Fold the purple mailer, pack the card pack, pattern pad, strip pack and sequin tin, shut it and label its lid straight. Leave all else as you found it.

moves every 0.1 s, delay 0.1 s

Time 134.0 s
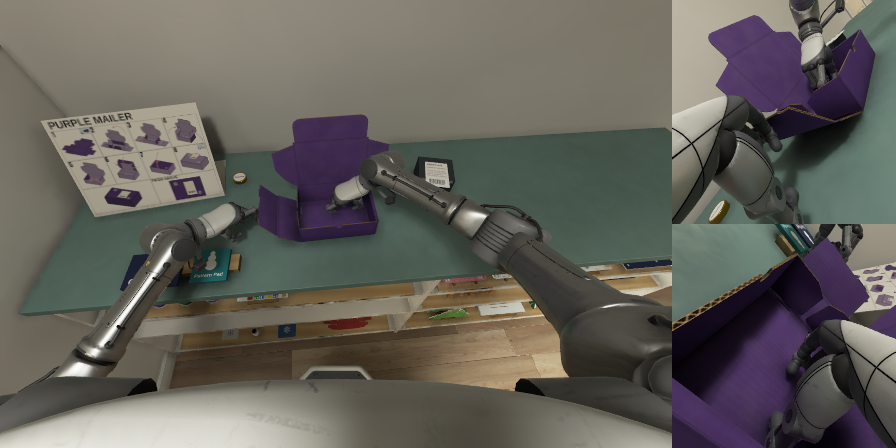C555 R508675383496598517401499484030t514519622i516582623m507547580r489543571e582607311 L437662359526589538434545440030t514481622i516418624m507453580r489457571e385629242 E500555

L528493506504510496500i500499500e502499518
Ri500500501 L528494505504511496500
L529495505505513495500
L528496505504514495500
L528496505503515496500
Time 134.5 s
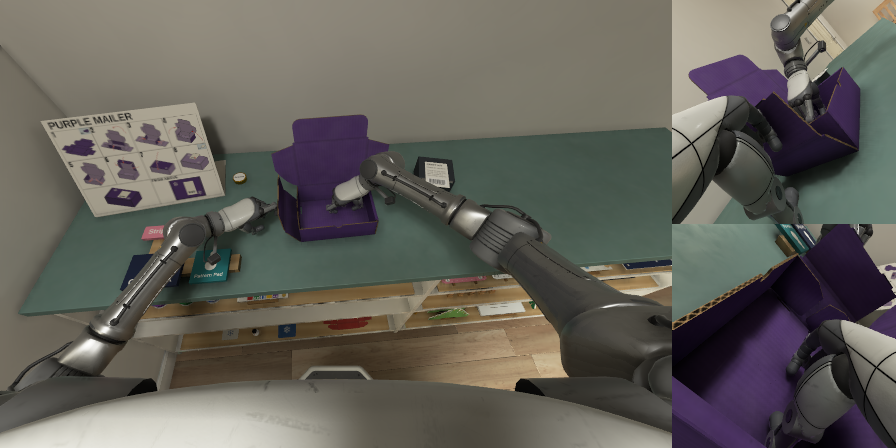C555 R508675383496598517401499484030t514519622i516582623m507547580r489543571e582607311 L453659362541582539428555459030t514481622i516417624m507453580r489457571e385628252 E500555

L529494504502515497500i500500499
Rt500504503i499501501 L530494504500513501500
L530496503498511505500i500499500
L527499503496509510500
Ri500501500 L525502502495506515500
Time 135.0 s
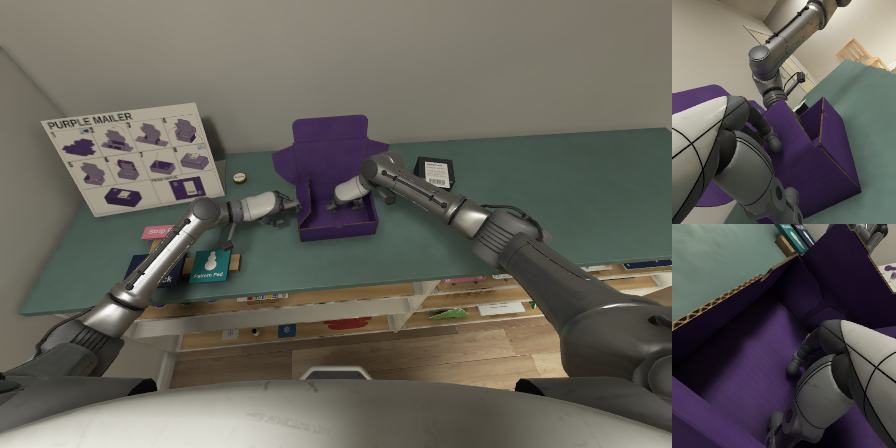C555 R508675383496598517401499484030t514519622i516582623m507547580r489543571e582607311 L469656363551581529420557480029t514481622i517420622m507453580r489457571e388626267 E500555

L521505501495503517500i499495502
L516507501495501518500
Rt500504502 L511507501495499518500i499497502
L508507501496498518500
Rt500503502 L504508500496497518500
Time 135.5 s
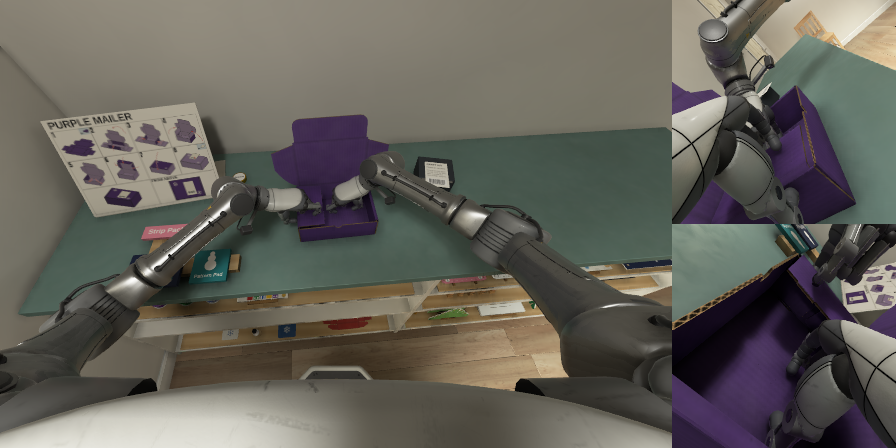C555 R508675383496598517401499484029t515519622i516583623m507547580r489543571e582607311 L478659363525595518406528480031t514482622i516416623m507453580r489457571e392621281 E500555

L501509500496497517500
L501506500497499510500t500498500i500501500
Ri499501501 L500502500499500504500
hold
Lt500498500i500502499
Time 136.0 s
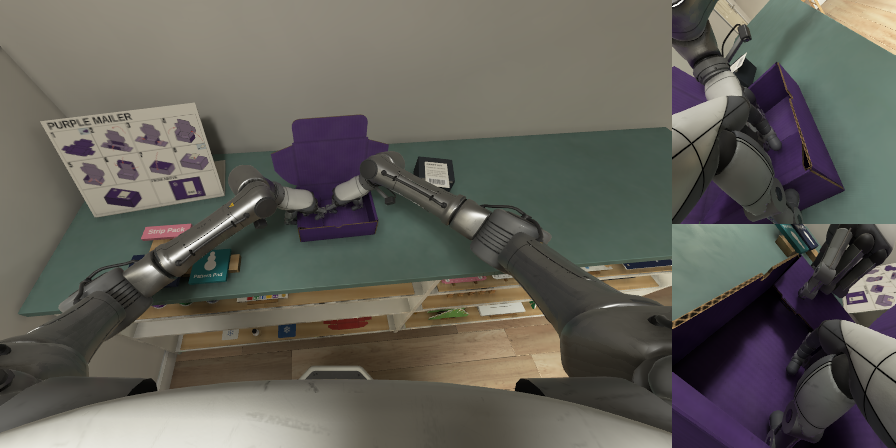C555 R508675382496598517401499483029t515519622i516583623m507547580r489543571e582607311 L478662363502599513403505477032t514482622i516415624m507453580r489457571e396620287 E500555

Lt500499501i500503500
L499502501499503503500t500500501i501507500
Rt500502502 L499502502499507506500i501507500
L499501503499508508500i501505499
Ri499500501 L498501503498507508500
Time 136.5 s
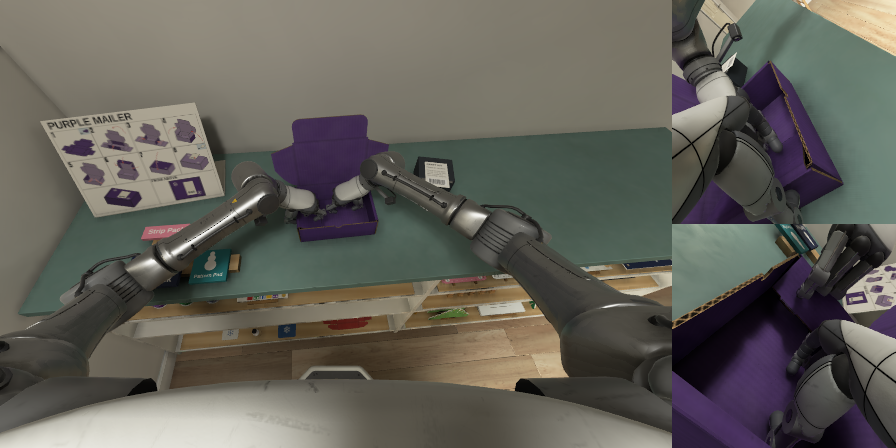C555 R508675382495598517401498483030t515519622i516583623m507547580r489543571e582607311 L478662363497599513401499483031t514483623i516419624m507453580r489457571e396618290 E500555

L498503502498504508500i500505500
L499504501499501509500
L498505501499500508500i501505500
L497505501499499506500t500494499i501505498m500500499r500500499
L496504500500499504500t500494500m500500497r500500498
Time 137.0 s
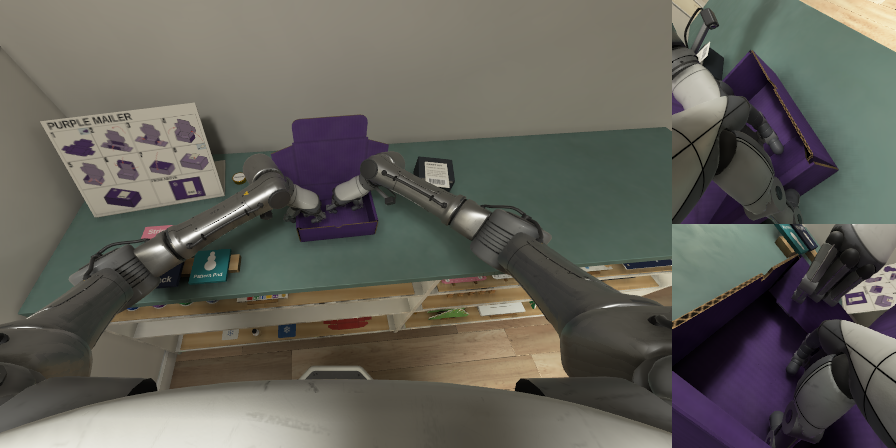C555 R508675382495598517401498483030t515519622i516583623m507547580r489543571e582607311 L476664364483598510402484488028t514482623i517422624m507453580r489457571e399614297 E500555

L496504500500500504500t500495498i500505498r500500498
L496504500499500504500t500497499m500500497r500499498
Ri499501502 L497504500499499503500t500497499i501506499
L497504501500499502500t500497500r500500499
L496504501500500502500t500497500
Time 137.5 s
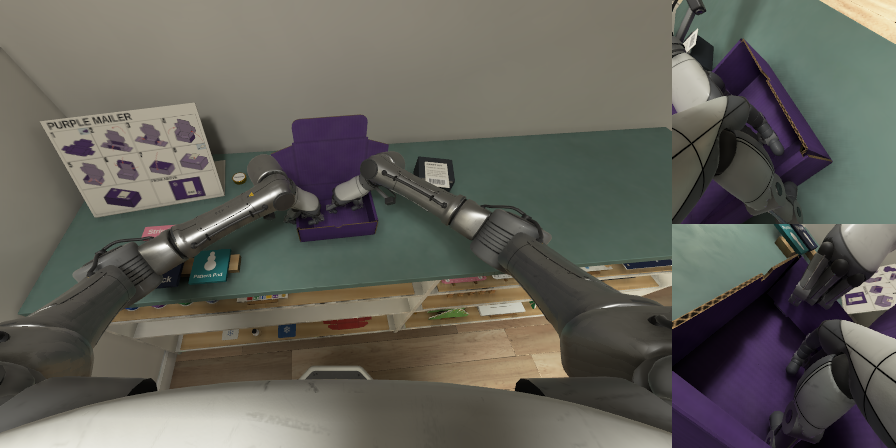C555 R508675382495598517401498483030t515519622i516582623m507547580r489543571e582607311 L474666364476597509404477487020t516475622i517425623m507453576r489456568e400614298 E500555

Lt500497500i501505500
Lt500497500i501505500
R500500500500500500500 Li501505499
Lt500497500i501506499
R499501500
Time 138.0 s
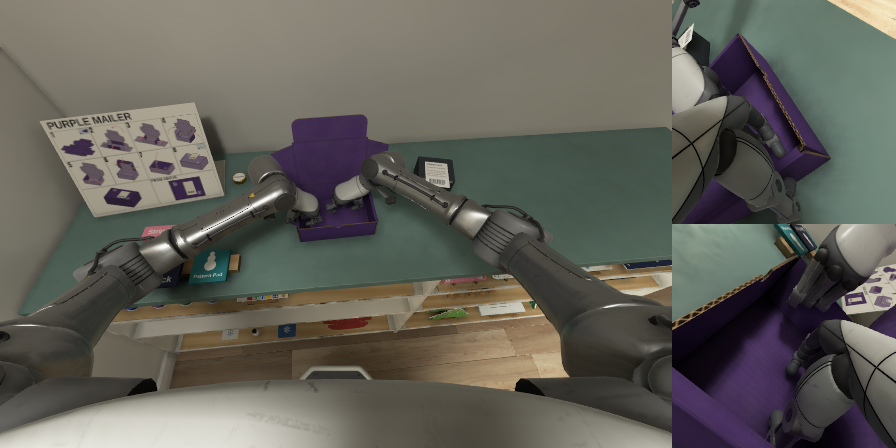C556 R508674382495598517401498483028t515521623i516583625m507547580r489543571e582607310 L474667364475596509404476487014t516471622i518430623m507453576r489456568e400614297 E500555

Ri500500499 Lt500496499i500505499r500500499
Rt500500501 Lt500494499i500506498m500500499
Rt500498501i500501500 Lt501493498i501507498
Rt500498499i500499499 Lt500492498i501507498m500500499r500499499
Rt500498499i500499499 Lt500492498i501507498m500500499
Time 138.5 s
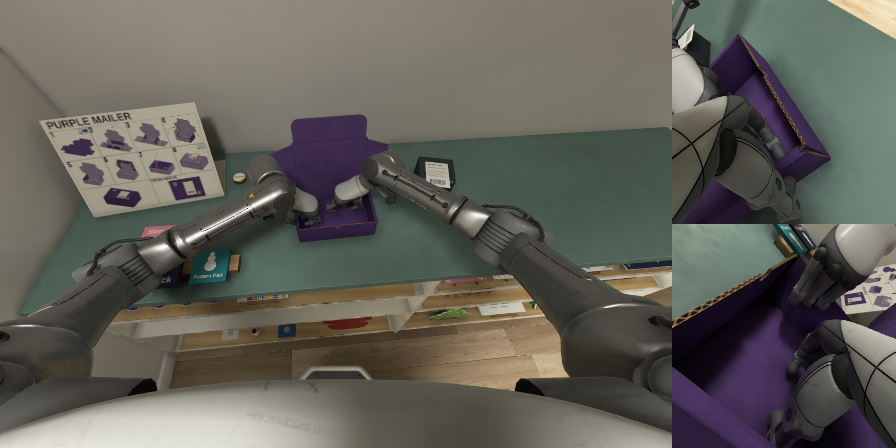C556 R508674382495598517401498483029t515521623i516584624m507547580r489543571e583607310 L474667363475596509404476487010t516469622i519434622m507453575r489456567e400614297 E500555

Rt500498499 Lt500491498i501507498m500500498r500499499
Lt500491498i501508497r500500499
Lt500490498i501509497
R501503497t500499501 L500501498t501489497i502511496m500500499r500500499
R502509496 L500502498501499501500t501488496r500500499
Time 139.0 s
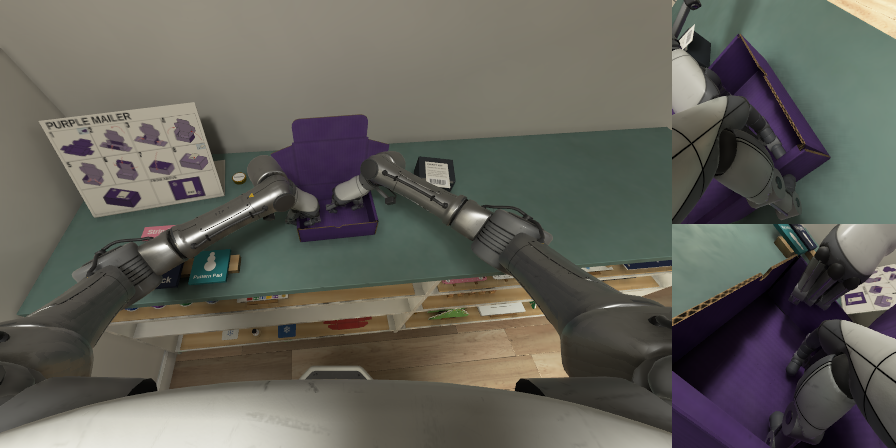C556 R508675382495598517401498483030t514519622i516582623m507547580r489543571e583607309 L474667363475596509404476487008t517468622i519435623m507453573r489455565e400614297 E500555

R502510495 L499503498t501487496i502512495m500500499r500500498
R502510495 L499503498501500501500t501486495i502513494
Ri500500501 L498503499t501485495m500499499r500499499
Rt500499502 Lt501485495i503514494m500500498r500499499
Lt501484495
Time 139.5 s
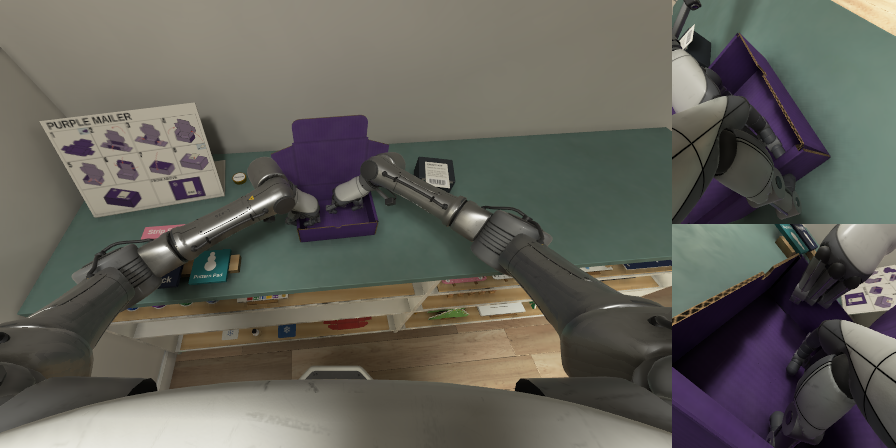C556 R508675382495598518401498483030t515519621i516583623m507547580r489543571e583608310 L474667364475596511404476486007t517467621i519436622m507452572r489455563e400614297 E500555

Rt500499503 Lt501484495i503514494
L499502498t501483494i502515493m500500499r500500499
Lt501482494m500500498
Rt500499503 Lt501482494i502515492
Ri500500502 Lt501480493i503515492r500499499
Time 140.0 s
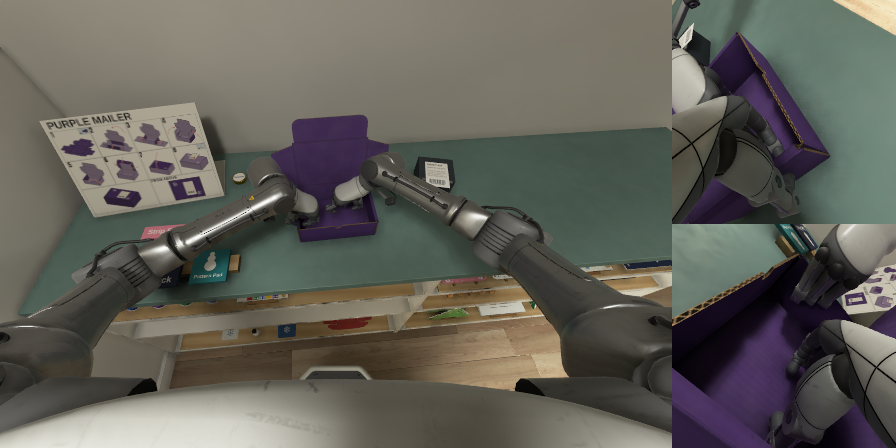C556 R508675382495598518401498483030t515519621i516583623m507547580r489543571e583608310 L473667364474596511404476486005t517466621i519439622m507451570r489454562e400614297 E500555

Rt500499504 L500503498499499502500t502479493i503515492
L500505498499499504500t502479493m500501498
L500505499500499504500t502479493i502511494r500500499
Lt502480493
Lt502480493
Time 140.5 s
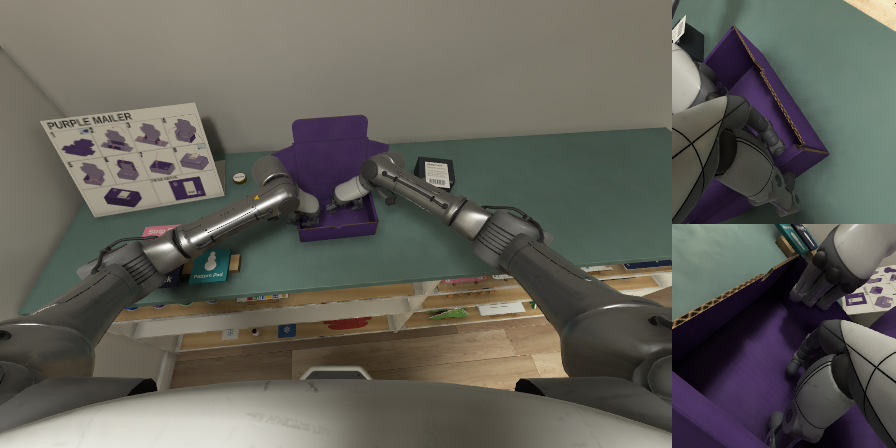C556 R508675382495598518401498483030t514519622i516582624m507547580r489543571e583608310 L473667364469595511406471485002t517465621i522443621m507451569r489453561e402614299 E500555

L499505498499500500500t501481493
Ri500501500 Lt502481493i499511494
Lt502481493
Rt500499502 Lt502480493
R503505499498502501500t501503500i501497500 L500504499t502480493
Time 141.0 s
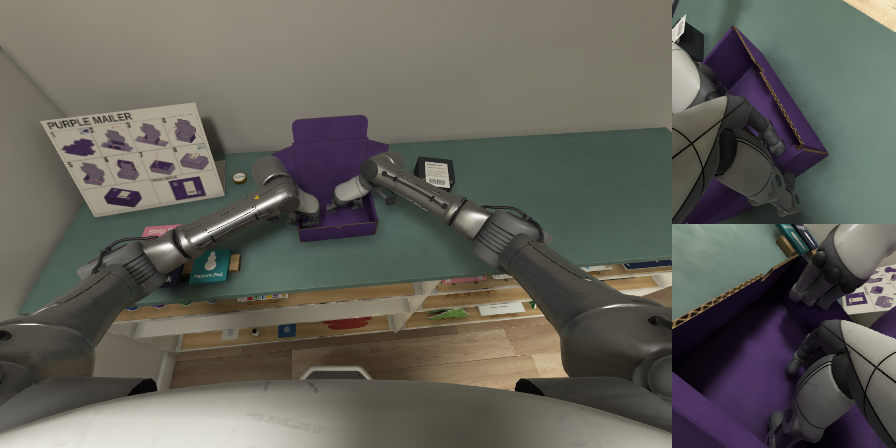C555 R508675382495598518401499483030t514519622i516583624m507547580r489543571e583608310 L473667364469595510405471485002t517465621i521443621m507450568r489454560e402614299 E500555

R505495502498505501500t501507500i501493500 Lt502480493i501510495
R497481504498505502500t501510500i501490500 Lt502480493
R483467504497503503500t501508500i501489500 Lt503480493
R474461502496501503500t501504500i501495500 Lt503480493
R471461502496499503500t501504500i501495500
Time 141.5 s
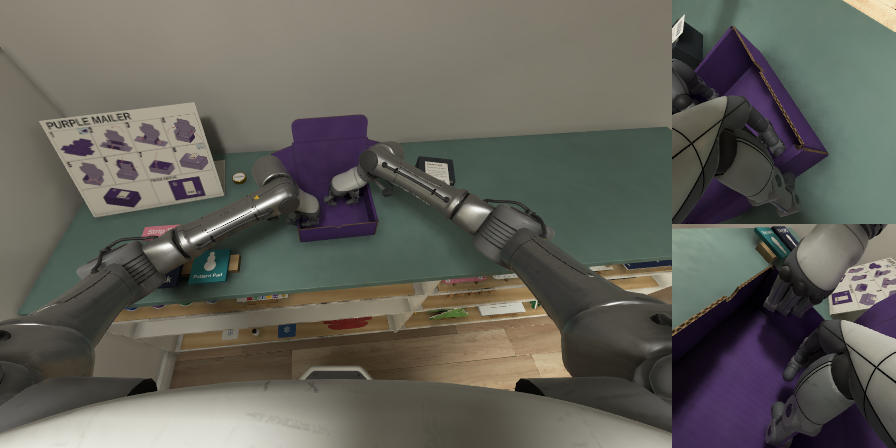C556 R504665383494599514401495489014t516529623i518571624m507547580r489543571e583605311 L473667363469595510405471486002t517465621i521443621m507450568r489454560e401614298 E500555

R468464502496499502500t500502499i500497499
R464469500496500502500t501510497i502490496m500500498r500500498
R459479498t500502500i500499500m500500501r500500501
R456489495t500503499i500497499m500501500r500501500
R468496495t500498501i499504502m500500501r500500501
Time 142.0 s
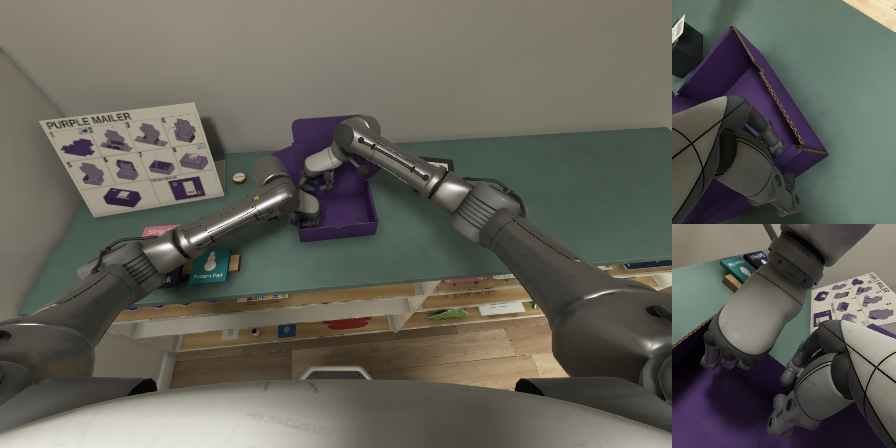C556 R484650383491599508401492489005t517535621i519565623m507547579r489543571e571598319 L473667363469595510405471486002t517465621i521443621m507450568r489454560e402614298 E500555

R486498497
Rm500500501 Lt503479492
hold
Lt503480493
hold
